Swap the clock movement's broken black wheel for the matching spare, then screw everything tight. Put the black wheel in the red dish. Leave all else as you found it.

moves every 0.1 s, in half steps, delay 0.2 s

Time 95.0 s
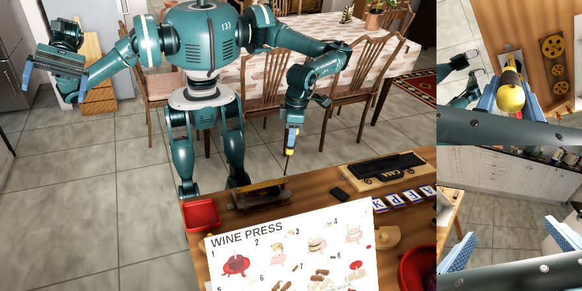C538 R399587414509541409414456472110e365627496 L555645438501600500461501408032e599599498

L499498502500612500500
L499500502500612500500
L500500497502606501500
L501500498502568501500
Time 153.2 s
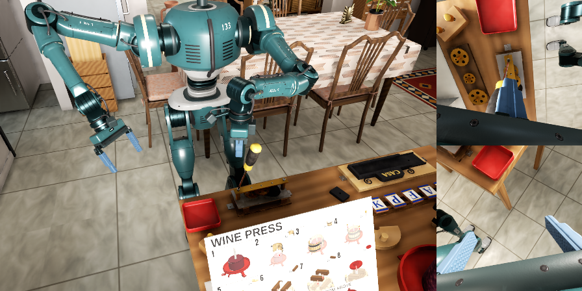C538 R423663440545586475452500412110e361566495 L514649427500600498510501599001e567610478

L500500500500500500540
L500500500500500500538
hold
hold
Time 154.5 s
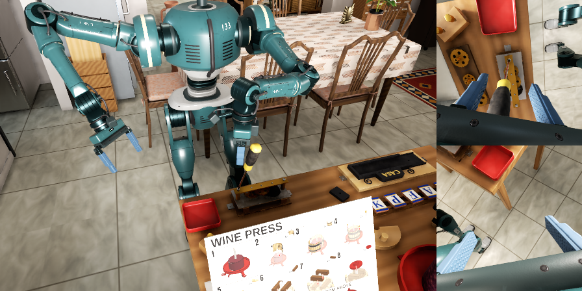C538 R423663440545586475452500412110e361566495 L516649426495600500510500599066e568611479

L524498495506500519500
L518498496505500514500
L514498498502508511500
L508500499491542508500
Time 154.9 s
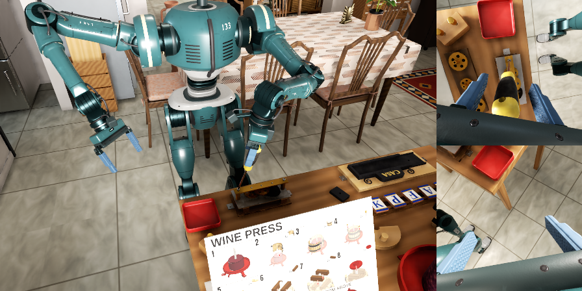C538 R423663440545586475452500412110e361566495 L522649424480598505510497599066e573613482

L503500500480580507500
L500500500474600505500
L500500500472604507500
L500500500472604507500e506490499
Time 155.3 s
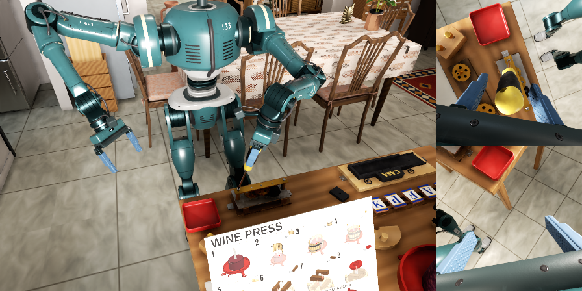C538 R423663440545586475452500412110e361566495 L524649424475597506538504592066e575613483

L500500500472604507500
L500500500472604507500
L500500500475604507500
L500500500475604507500
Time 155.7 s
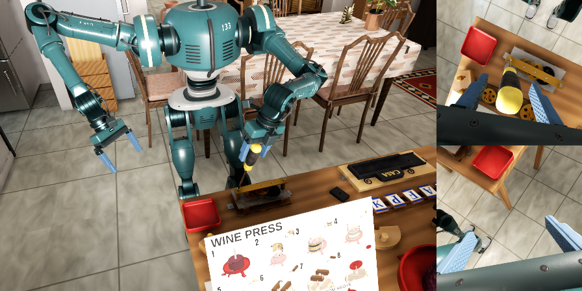C538 R423663440545586475452500412110e361566495 L524648424475597506590521539066e576612482

L497500500472604507500
L499500502472604507500e506492502
L500500500472604507500
L501500498474604508500
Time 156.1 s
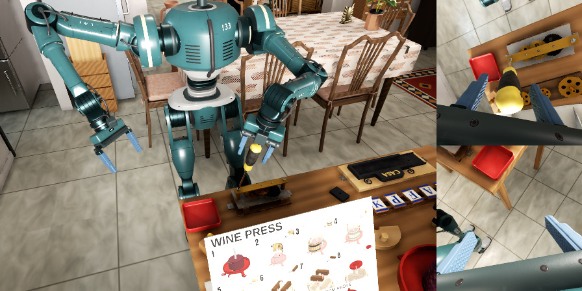C538 R423663440545586475452500412110e361566495 L523648424475597506585525454066e576611482

L500502500475598507500
L500500500485562504500
hold
hold
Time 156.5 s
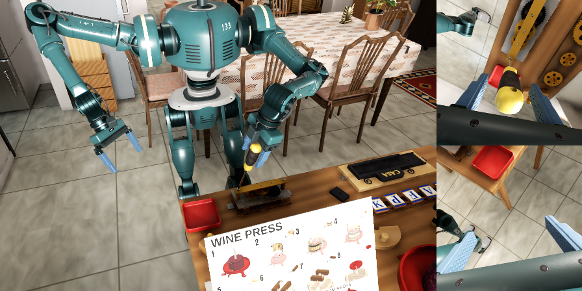C538 R423663439545586475452500412110e361566495 L523649424475597507539516409066e576610482

L500500500500500500500
hold
L500500500500500500480
L498502499500500497500
L497506498499500494500
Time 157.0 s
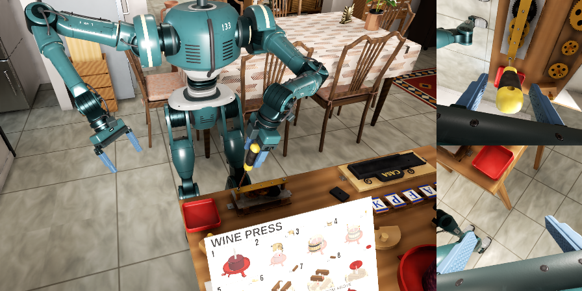C538 R423663440545586475452500412110e361566495 L524648424475597507529514405066e576610482

L496504499
hold
hold
L500500500500500500460
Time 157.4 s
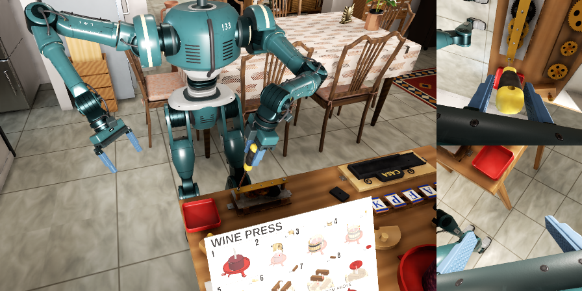C538 R423663440545586475452500412110e361566495 L523649424478597507529513405046e575610482

L500500500500500500460
L500500500500500500460
hold
hold
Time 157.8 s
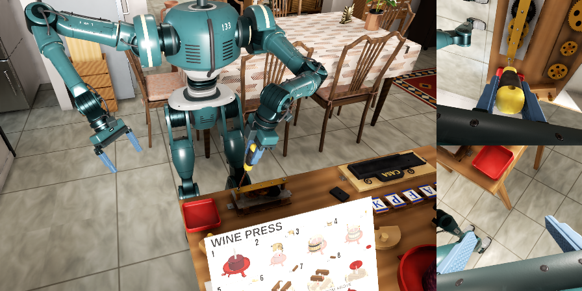C538 R423663440545586475452500412110e361566495 L523649424478597507529513405033e575610482

hold
L492500501499498494500
L488500503497496490500
L481500509493496485500
L477500511493494482500
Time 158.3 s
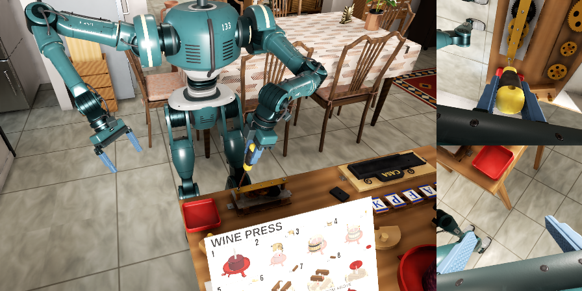C538 R423663440545586475452500412110e361566495 L522649424480598506531512406032e575610481

L473502510493494480500
L477504511493494482500
L482506507495496486500
L486506505497488490500e488494493
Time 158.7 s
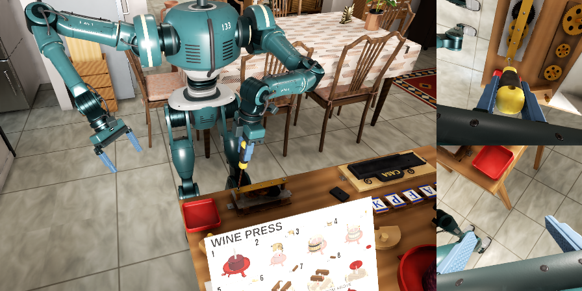C538 R423663440545586475452500412110e361566495 L517648426495600500536502407032e571607479

L493508500501452496500e492498497
L497508500500412500500
L497508500500388500500
L501508498502378501500
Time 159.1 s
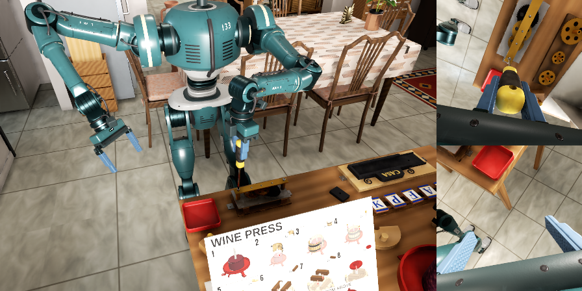C538 R423663440545586475452500412110e361566495 L515648427499600498554499416032e569606478

L500506497502378501500
L501506498500378503500e497506500
L501506498500378503500e503494500
L503506500500382503500
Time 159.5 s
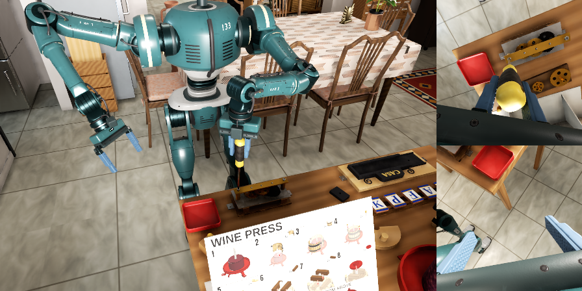C538 R423663440545586475452500412110e361566495 L514648426501600497600499491034e567609478

L501506496502410501500
L501506496502442501500
L498506499500468500500
hold
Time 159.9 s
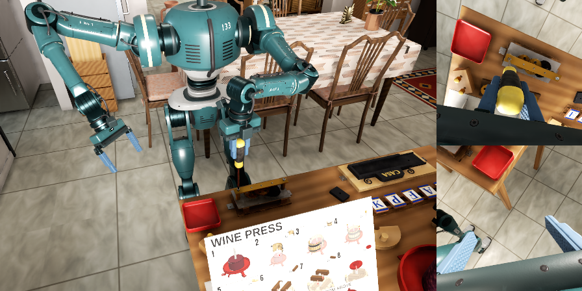C538 R423663440545586475452500412110e361566495 L514648426501600499588500547030e567609478

hold
L503506500500492503500
hold
hold
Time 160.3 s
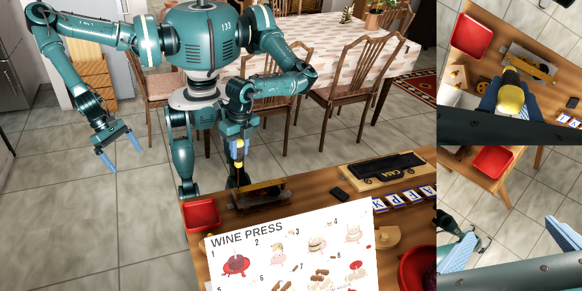C538 R423663440545586475452500412110e361566495 L514649426502600498585499553029e566610478

L499496502500488500500e504488498
L502486501500484500500
L510472500502490501500e513472499
L521458505500502500500e526452502
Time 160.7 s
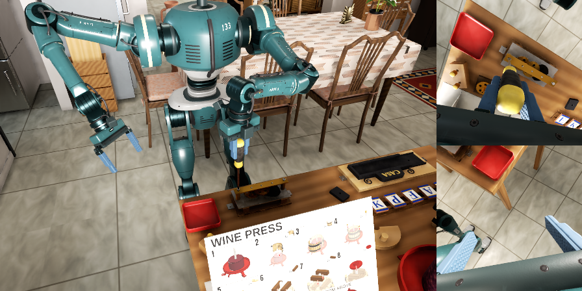C538 R423663439545586475452500412110e361566495 L514648427501600498583500555029e567609478

L551454515498516499500e552448513
L575482526501528498500
L591502527502532501500
L592502530500534500500
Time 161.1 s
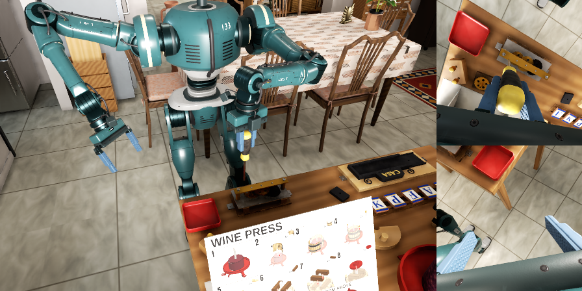C538 R423663440545586475452500412110e361566495 L521642429501600498586500551029e573601479

L589500531500532500500
L586500528501532498500
L578500525501528498500
L567500520501524498500
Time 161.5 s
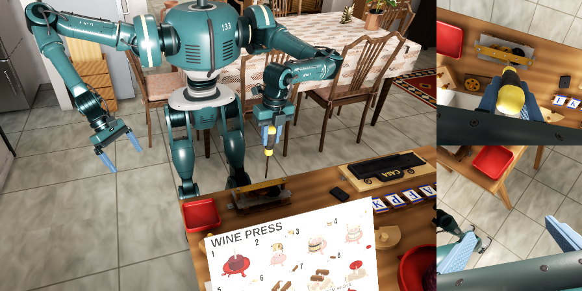C538 R423663440545586475452500412110e361566495 L541643435500600498596501529029e589602488

L550504517500518500500e530492530
L530508510500518500500
L515506503500548500500
L504502501501586498500
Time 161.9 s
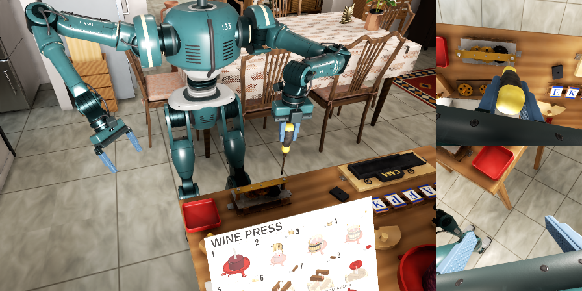C538 R423663440545586475452500412110e361566495 L553643439500600498599500513029e598602497

L501500498501606498500
L500500497501610498500
L497500500500610497500
L497498500500610497500e503490502
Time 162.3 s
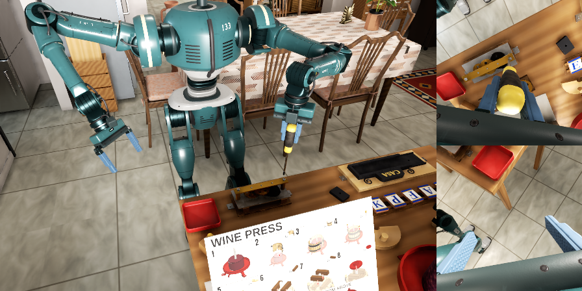C538 R423663440545586475452500412110e361566495 L555644439500600498588499453029e599601498

L500498500501610498500
L500500500501612498500
L498502499501612498500
L503500500500610500500e503492502
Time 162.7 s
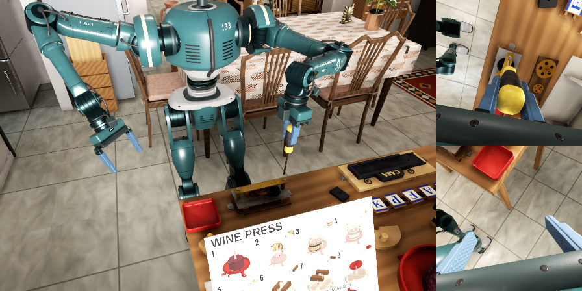C538 R423663440545586475452500412110e361566495 L554644439501600498528498404029e599600498

L502498501500610500500
L499498502500612497500
L499500502500612497500
L500500497501612498500
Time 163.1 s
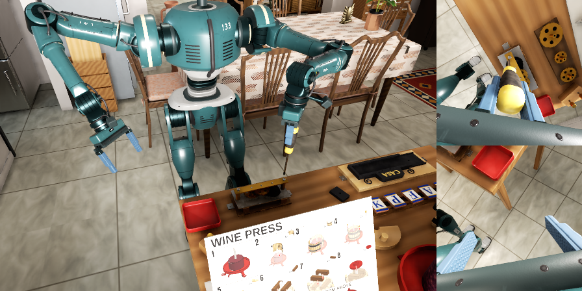C538 R423663440545586475452500412110e361566495 L554644439500600498450498413029e600599498

L500500500501612498500e503488502
L502500501500604500500
L502498501500566500500
hold
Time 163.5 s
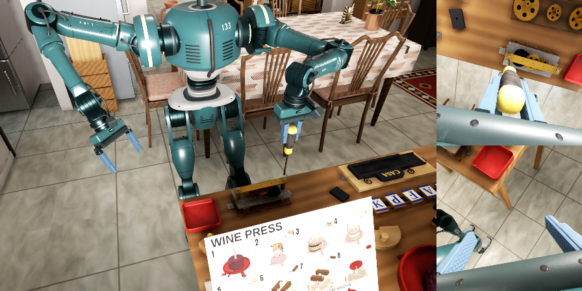C538 R423663439545586475452500412110e361566495 L554644439501600498403500476029e599598498

hold
L501500498500500500500
hold
L500500500
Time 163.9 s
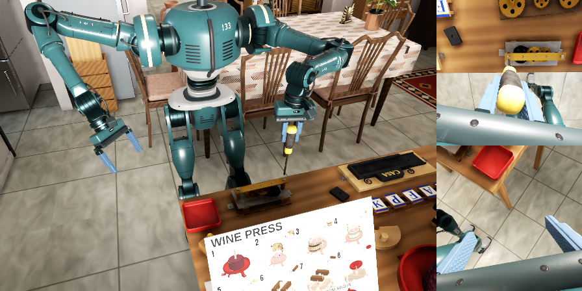C538 R423663440545586475452500412110e361566495 L554644439500600498400500495029e600597498

hold
L500506500
L500512500
L501516498
L501514498
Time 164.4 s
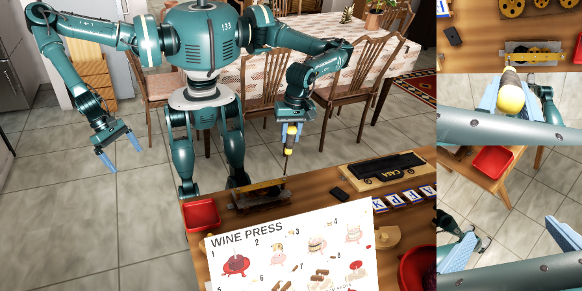C538 R423663440545586475452500412110e361566495 L554645439500600498400500495029e600597498

L500514500
L500514500
L502512501
L500512503500492500500
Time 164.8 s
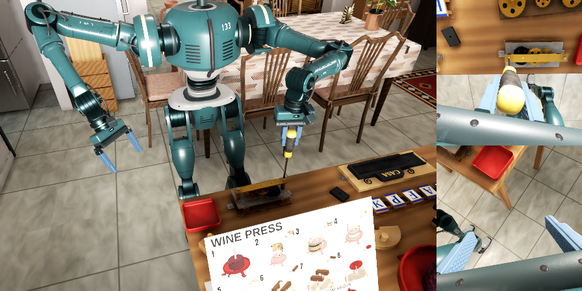C538 R423663440545586475452500412110e361566495 L555648438500600498400500495029e600599499

L499512502500454500500
L499512502500412500500
L497512500500390500500
L497512500500386500500
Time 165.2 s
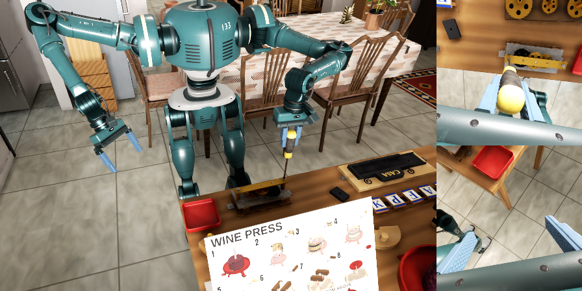C538 R423663440545586475452500412110e361566495 L554648439501600497404500474029e600600499

L501512498502384501500e497506498
L503510500500384503500
L500508500499380502500
L501508498500374500500
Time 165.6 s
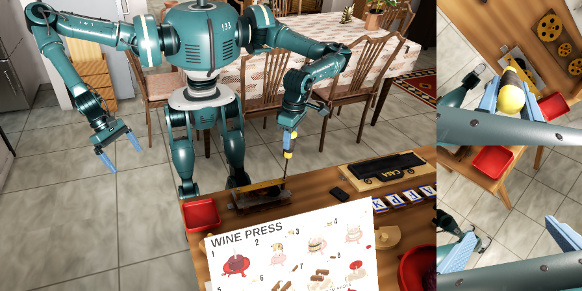C538 R423663440545586475452500412110e361566495 L554649438502600498450499413031e599601498

L501508498500374500500
L503508500500376500500
L503506500500376500500e498504499
L498500499498388499500
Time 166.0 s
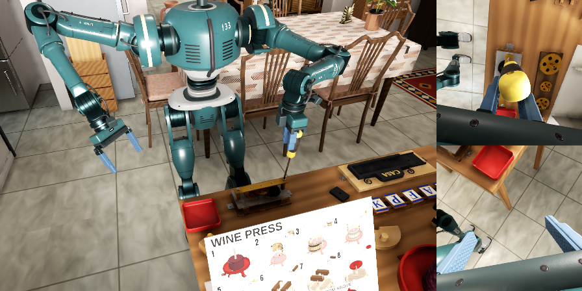C538 R423663440545586475452500412110e361566495 L554649438503600499532498405020e598603497

L498500499500430500500
L501500498
hold
hold
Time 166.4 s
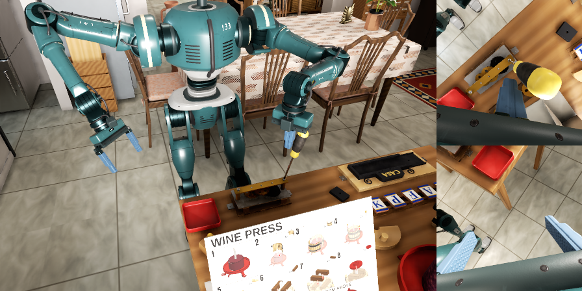C538 R423663440545586475452500412110e361566495 L554650438502600500582498443000e597604497

L498498493499508504500
L497494488496516509500
L496492485495524514500
L497492488494528515500
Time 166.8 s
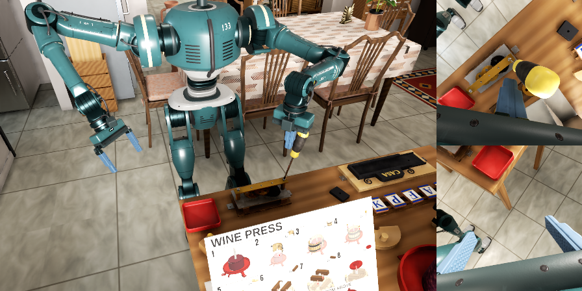C538 R423663440545586475452500412110e361566495 L554649437500600500580500440000e597604497

L498492489494528515500
L502494494495526516540
L501494496495524516540
L502494497496520512540
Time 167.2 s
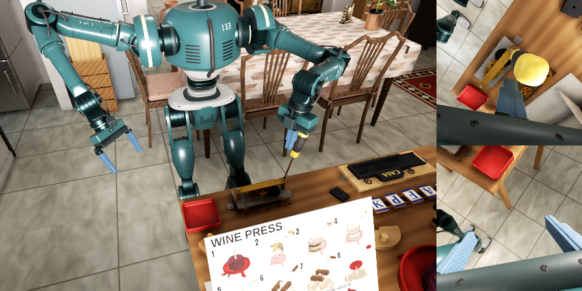C538 R423663440545586475452500412110e361566495 L554648434489599497567505426000e599605499

L502494497496516509540
L501496498498510506539
L500500500499506502500
L502500501
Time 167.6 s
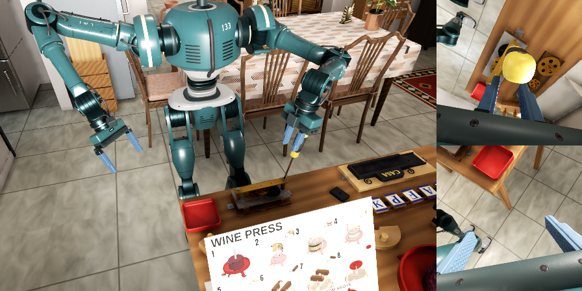C538 R423663440545586475452500412110e361566495 L554646434480598496555508417034e600606500

L510504507500500500500
L521506515
L529506519
L530506520
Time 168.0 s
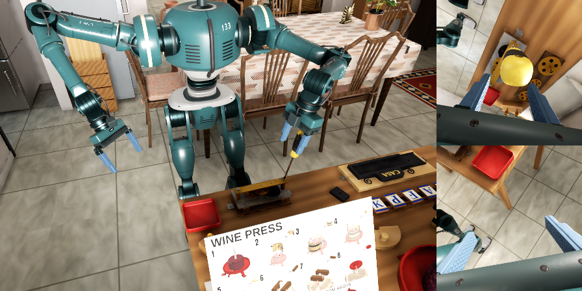C538 R423663440545586475452500412110e361566495 L556647435480598496554508416060e602606503

L527506517
L523506517
L515504511
hold
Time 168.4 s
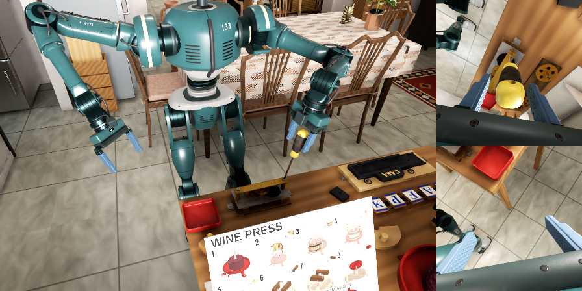C538 R423663440545586475452500412110e361566495 L561648439480598496554508416060e604606507

hold
hold
L498500499500500497484
L497500498
L497500498500500497500
